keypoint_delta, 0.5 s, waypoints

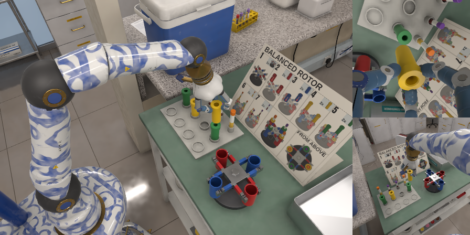R 82 635 593, 29 94 18, 83 -34 45, 32, tips 0 -24 147, 20 12 146, -21 12 146. Camera 1741, -5 76 65, 100 7 0

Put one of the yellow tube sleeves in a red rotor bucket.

R537500389515495497497505467t500506497i493496497m506497497
